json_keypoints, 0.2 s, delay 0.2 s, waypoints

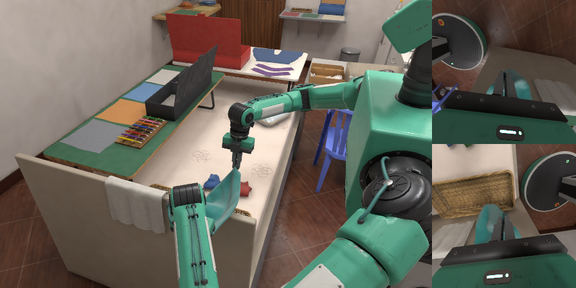R 494 -182 414, 0 14 -99, -100 2 0, 4. L 498 203 417, 0 -14 -99, 100 -1 0, 4. Base. Camera 254 704 1150, 28 -77 -57, -94 -34 0
{"right": {"points": [494.3, -199.3, 533.1, 506.6, -182.3, 414.3, 482.3, -181.8, 414.4]}, "left": {"points": [497.6, 220.2, 535.5, 509.7, 203.0, 416.7, 485.4, 203.3, 416.7]}, "base": [0.0, 0.0, 0.000]}

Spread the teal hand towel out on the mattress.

{"right": {"points": [494.6, -199.1, 574.5, 506.7, -181.7, 455.8, 481.5, -181.3, 455.9]}, "left": {"points": [497.3, 220.4, 577.9, 509.6, 203.1, 459.1, 485.2, 203.4, 459.0]}, "base": [0.0, 0.2, 0.000]}
